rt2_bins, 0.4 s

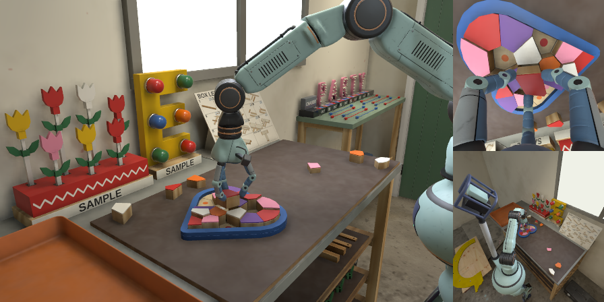R 467 379 96, 0 0 -100, 83 56 0, 46, tips 0 -30 147, 27 16 146, -27 15 147. Base. Camera -68 1036 481, 61 -73 -31, -77 -64 -2

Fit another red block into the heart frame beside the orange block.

0 129 128 119 128 128 130 199 128 128 128 128 128 128 128 128 128 128 128 128
